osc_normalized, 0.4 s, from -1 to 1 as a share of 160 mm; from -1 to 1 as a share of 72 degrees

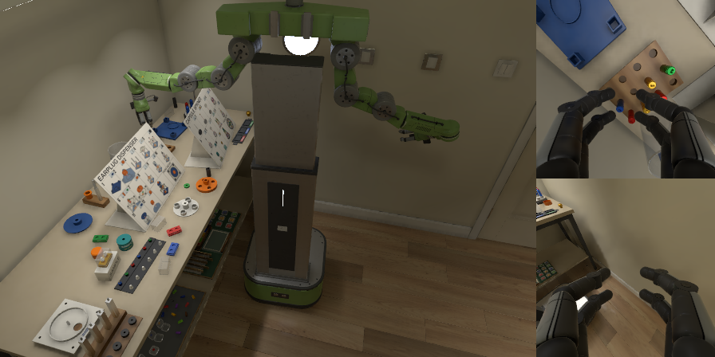R 263 -546 155, 67 51 -54, 60 -80 0, 40, tips 18 -28 147, 18 28 146, -18 28 146, -18 -28 147. L 149 766 153, 0 0 -100, -76 -65 0, 28, tips 18 22 146, 18 -23 146, -18 -22 146, -18 22 146. Base. Camera -1352 -156 1150, 75 14 -64, 17 -98 -1

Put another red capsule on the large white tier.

[0.004, 0.002, 0.000, 0.000, 0.000, 0.000, 0.36, 0.000, 0.000, 0.000, 0.000, 0.000, 0.000, 0.000, 0.000, 0.000, 0.000, 0.000, 0.000, -0.268, -0.076, -0.139, -0.001, 0.002, 0.128, 0.55, 0.000, 0.000, 0.000, 0.000, 0.000, 0.000, 0.000, 0.000, 0.000, 0.000, 0.000, 0.000, 0.000, 0.000, 0.000]
